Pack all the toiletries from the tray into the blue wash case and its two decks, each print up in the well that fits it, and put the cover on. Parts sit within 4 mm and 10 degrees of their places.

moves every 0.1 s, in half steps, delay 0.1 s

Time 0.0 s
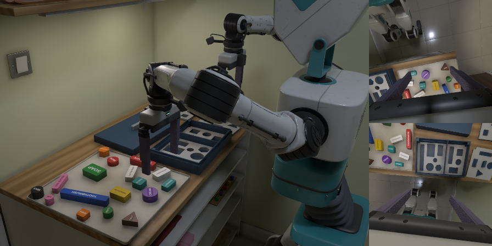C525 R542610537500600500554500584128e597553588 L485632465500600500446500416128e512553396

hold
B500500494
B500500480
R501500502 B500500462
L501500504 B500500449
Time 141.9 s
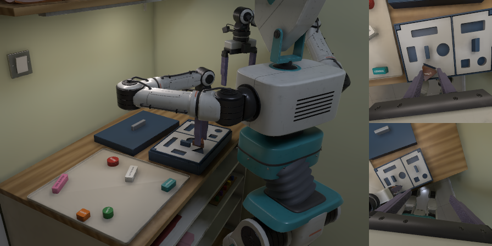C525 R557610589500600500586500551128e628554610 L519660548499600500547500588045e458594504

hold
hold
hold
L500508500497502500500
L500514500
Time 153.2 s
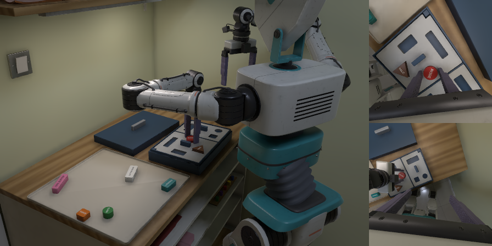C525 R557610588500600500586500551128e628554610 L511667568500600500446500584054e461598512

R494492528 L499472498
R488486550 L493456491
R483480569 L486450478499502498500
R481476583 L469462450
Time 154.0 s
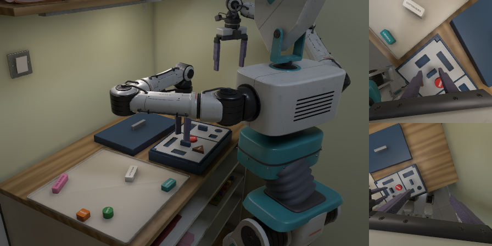C525 R550601620500600499586501551128e621556609 L498656548500600500449500586054e455594485

R482478578 L446500410500502500500
R486484557 L444500412498504501500
R491490535 L444500412
R497494515 L446500410497502500500
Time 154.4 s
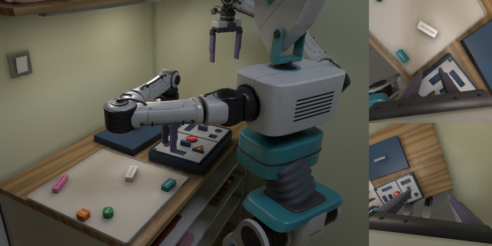C525 R547597633500600499586500551128e613556607 L485656528500600500450500587054e459594457

R498498504 L445500409
L443500410500502500500
L444500412498504501500e565500404
L446500410498504501500e567504417
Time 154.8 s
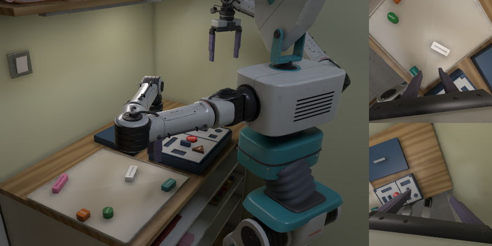C525 R547597633500600500586500551128e612556607 L472656508500600500452500588054e472593433

L446500410e569504426
L446500410498502501500e567502440
L444502412498504501500e562502452
L444502412e555500460
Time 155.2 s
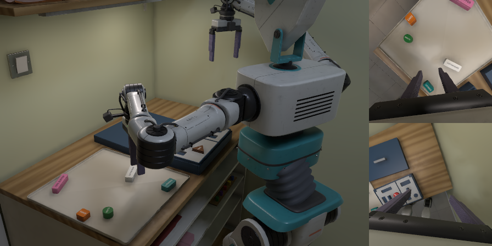C525 R547597633500600500586500551128e612556607 L462656491500600501454500589054e484594421

L444504412498502501500e550500469
L444512412498504501500e538498478
L447524415e531500481
L458542429498502501500e522502486
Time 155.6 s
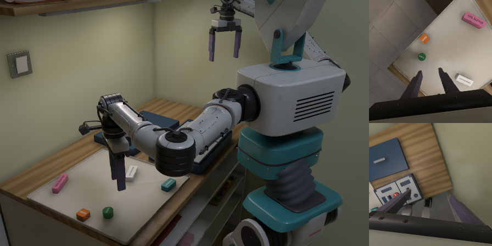C525 R547597633500600500586500551128e612556607 L449659471501600500456500590054e495594414

L467554447e512504493
Re500502500 L480546470498502501500e504504499
L491532489
L499518498
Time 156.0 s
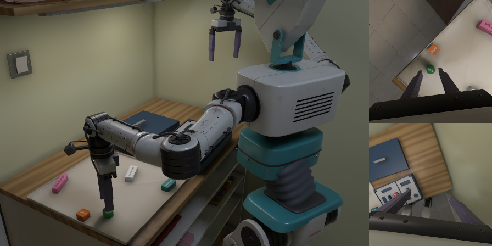C525 R547597633500600500586500551128e612557607 L443669461501600500457500590054e499595412

hold
hold
hold
L500510503501502502500
L501520504
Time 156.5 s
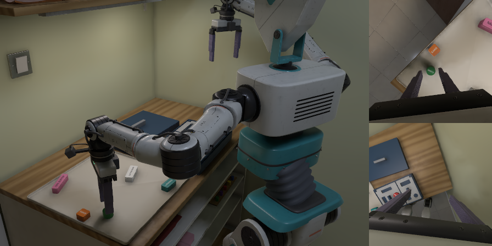C525 R547597633500600500586500551128e612556607 L443670461500600500457500590054e499595412

L501524502
L500524500
L500516500
L500508500
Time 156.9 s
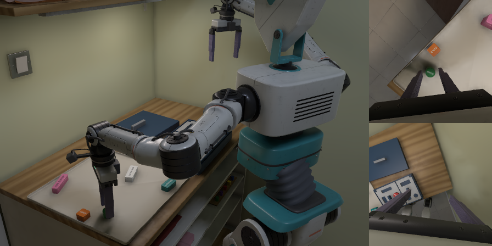C525 R547597633500600500586500551128e612556607 L443676462500600500458500591054e498595412

L500504500
hold
hold
hold
L501500502500500500475
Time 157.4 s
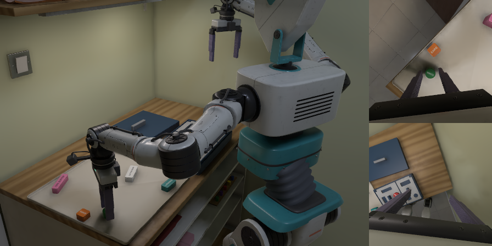C525 R547597633500600500586500551128e612556607 L443676462500600500458500591054e498595412

hold
L500500500
hold
hold
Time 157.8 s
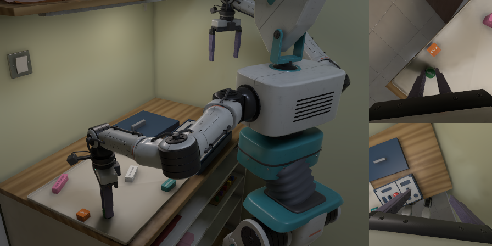C525 R547597633500600500586500551128e612556607 L443676462500600500458500591032e498595412

hold
L500500500500500500496
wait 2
L500486500500500500504
L501470502
L509448511e505500496
L517430525500498500500e502502499
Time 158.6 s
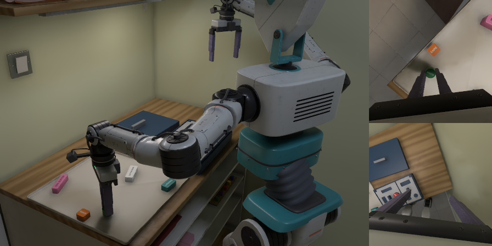C525 R547597633500600500586500551128e612556607 L443673462499600500458500591032e499594412

L533432545
L549444563502498499500
L556462575500498497500
L560476580500498497500e462502519
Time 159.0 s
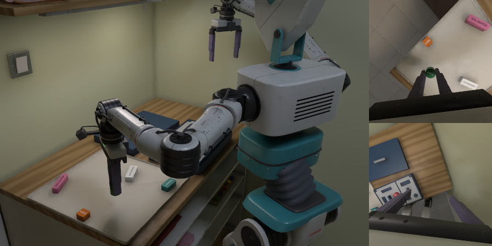C525 R547597633500600500586500551128e612556607 L450659471499600501457499590032e498594412

L562486583e454506526
L561492585502498499500e447502533
L562498583e439498542
L563500585502498499500e433498554
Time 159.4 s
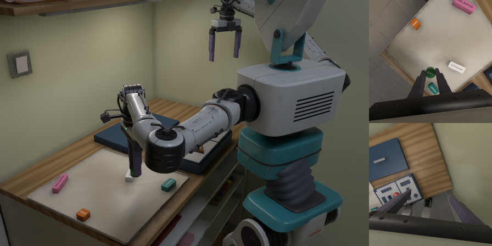C525 R547597633500600500586500551128e612556607 L464655489499600500455500589032e488594418

L563500585
L562500583502496499500
L561500585
L561500585
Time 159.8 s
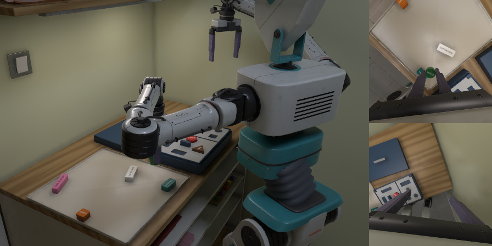C525 R547597633500600500586500551128e612556607 L478655508499600500454499589032e472593433

L562500583502498499500
L562500583
Re500500500 L562500586500498500500e460498635
L562500586500498500500e474494639
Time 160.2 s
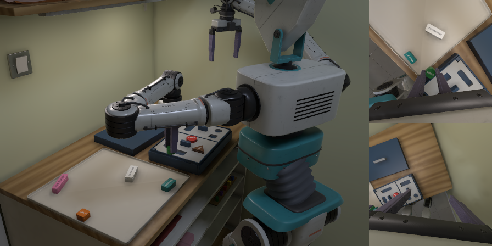C525 R547597633500600500586500551128e612556607 L494655529499600500453500588032e456594468

L561500585502498499500e489496630
L562500583502498499500e502500627
L562500583502498499500e513496621
L563500585502498499500
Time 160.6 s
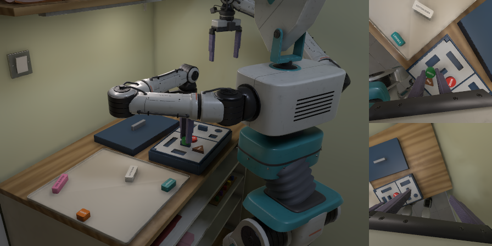C525 R547597633500600500586500551128e612556607 L506655545499600500451500587032e456593491

L563498585502498499500
L562500583502498499500
L562500583503498500500
L562500583503498500500
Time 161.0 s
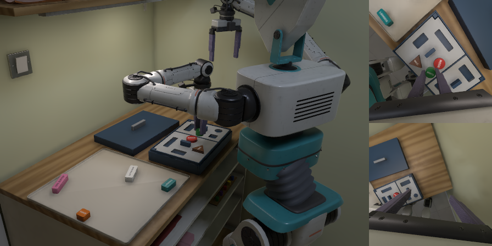C525 R547597633500600500586500551128e612557607 L522655566499600499449500586032e466592522

L561500585
L559502583502498499500
L554510577
L547520567e551504549
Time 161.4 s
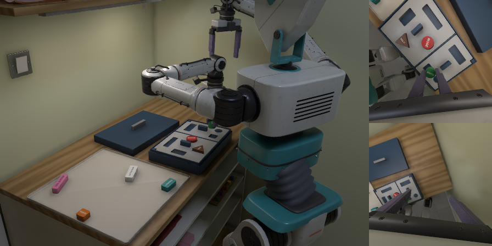C525 R547597633500600500586500551128e612557607 L535655582499600499448500586032e477593535

L530526542503498500500
L512526519
L502518506502500499500
hold
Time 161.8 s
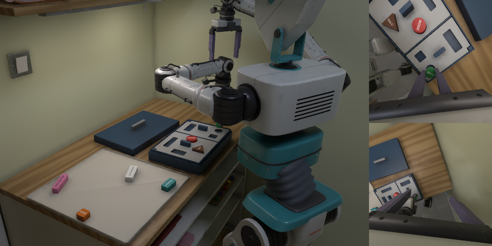C525 R547597633500600500586500551128e612556607 L542660592499600500447500585032e485594543

hold
hold
L498506497
L499512496500498500500
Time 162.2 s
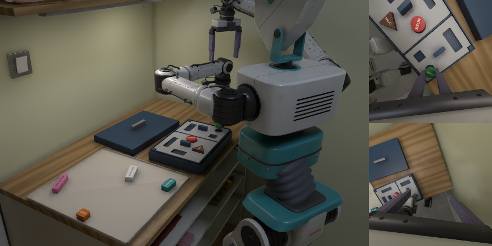C525 R547597633500600500586500551128e612556607 L542661592500600500447499585032e485595543

L500516497
L500518497
L500518500
L500516500
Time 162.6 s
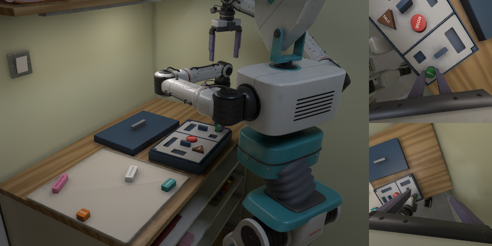C525 R547597633500600500586500551128e612556607 L542665592500600500447500585032e485597543

L500512500
L500510500
hold
hold
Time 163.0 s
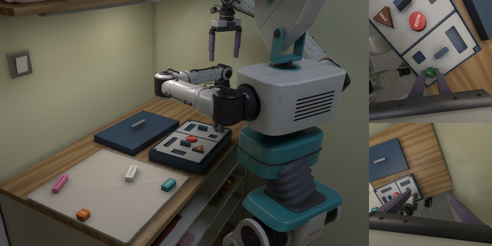C525 R547597633500600500586500551128e612556607 L542667592500600500447500585032e485598543

L500500500499500498514
hold
L500500500500500500500
hold
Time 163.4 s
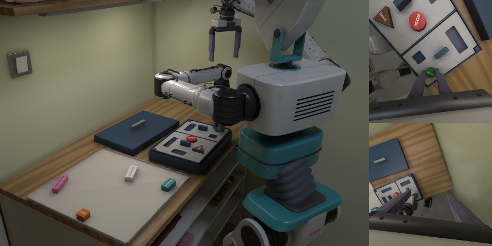C525 R547597633500600500586500551128e612556607 L542667592500600500446500584041e485598543

hold
L500500500
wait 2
L500488500
L498472497
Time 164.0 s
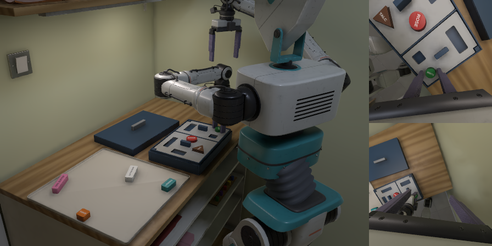C525 R547597633500600500586500551128e612556607 L542666592500600500447500585046e485598543

L484462482500498500500
L466458463500494500500
L449472441500492500500e445482449
L438490427500492500500e439490431
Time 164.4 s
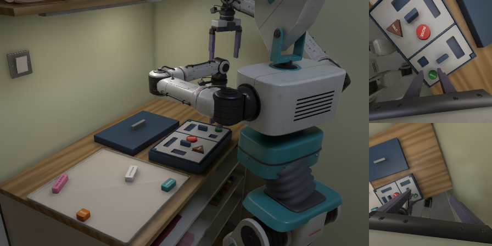C525 R547597633500600500586500551128e612556607 L537659586500600500444500583046e480595539

L432498422500492500500e436500421
L432500422497492500500e441502414
L433500420497494500500e448500406
L432500419498494501500e453500400
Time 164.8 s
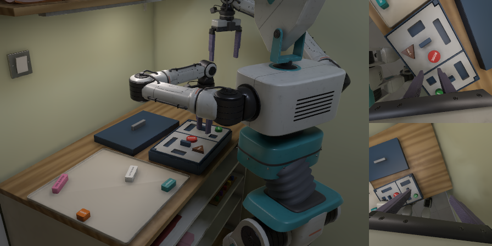C525 R547597633500600500586500551128e612556607 L521658569500600501439500579046e466594522

L430500420498492501500e459502395
L432500422497492500500e470500389
L432500422497492500500
L432500422498492501500
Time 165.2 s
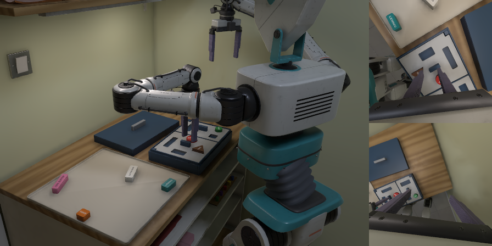C525 R547597633500600500586500551128e612556607 L506658551500600501435500576046e457594497

L433502420498492501500
L432500419498492501500
L430500420498492501500
L432500422498492501500
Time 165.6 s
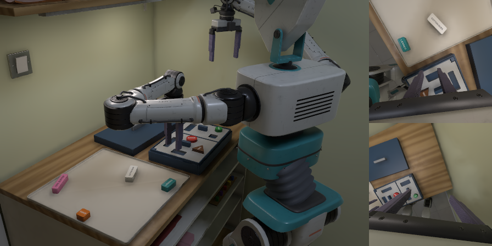C525 R547597633500600500586500551128e612556607 L490658533500600501430499572046e456594469

L433500420498492501500
L432500422500492500500
L432500422500492500500
L430500420498492501500e554498420
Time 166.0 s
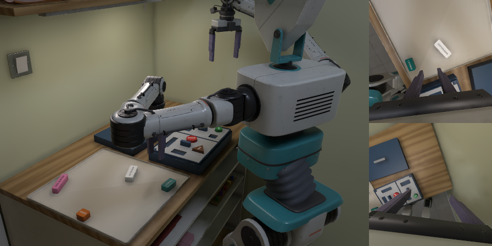C525 R547597633500600500586500551128e612556607 L473658514500600501425500567046e469593438

L430500420498492501500e553504431
L432500422498492501500
L432500422498492501500
L432500422498492501500
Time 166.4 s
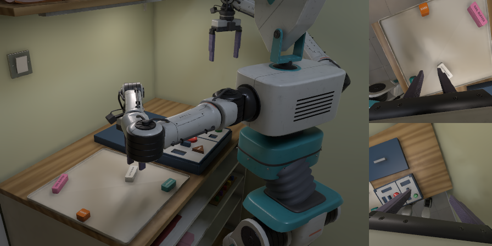C525 R547597633500600500586500551128e612556607 L459658498500600501422500562046e478593427

L432500422498492501500e535500470
L433500420498492501500e530504477
L433502420498492501500e524502482
L432502422498492501500e516502488
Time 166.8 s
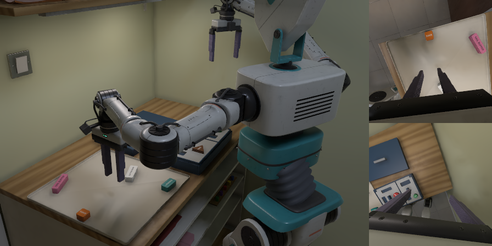C525 R547597633500600500586500551128e612556607 L442658479501600500418500557046e487593419

L430508423498492501500
L434518425498494501500
L444534434500494503500
L456548450500494503500
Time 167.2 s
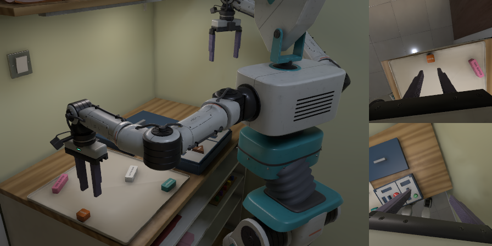C525 R547597633500600500586500551128e612556607 L429661464501600500415500553046e488593418

L475544471498494501500
L490532490
L496516498
hold
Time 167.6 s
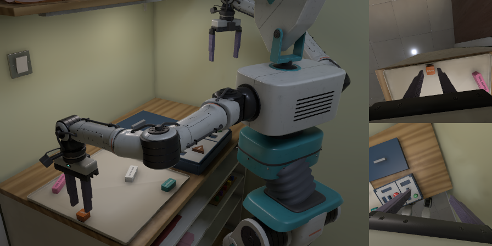C525 R547597633500600500586500551128e612556607 L424670458501600500414500550046e487593419

hold
L501500502
L501502502
L502512503
L504524505500498500500
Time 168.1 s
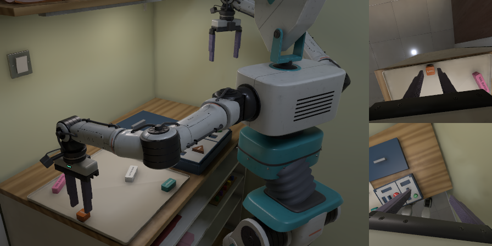C525 R547597633500600500586500551128e612556607 L424670459500600500413500550046e487593419

L502528503e499506498
L501526502e499508498
L500518500
L500510500
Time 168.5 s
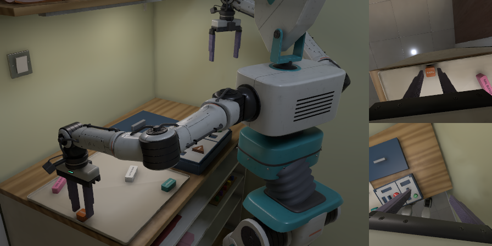C525 R547597633500600500586500551128e612556607 L424675459500600500413500549046e487594419

hold
hold
L500500500
hold
L500500500500500500482
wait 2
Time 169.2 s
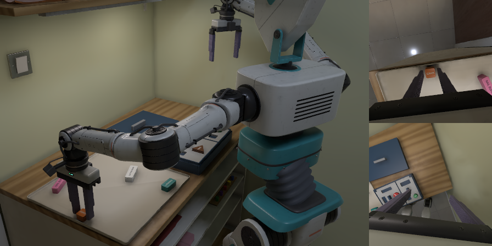C525 R547597633500600500586500551128e612556607 L424677459500600500413500549046e486594419

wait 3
L500500500500500500495
hold
hold
L500486500500500500504
L501470502
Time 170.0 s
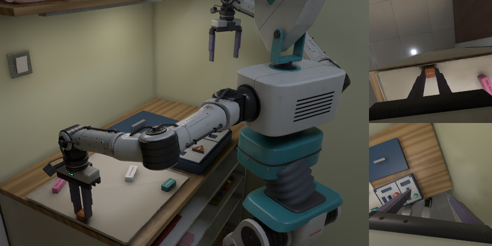C525 R547597633500600500586500551128e612556607 L424676459500600500413500549031e487594419

L510448510
L519430521
L536432540e508500494
L553444558e506504498
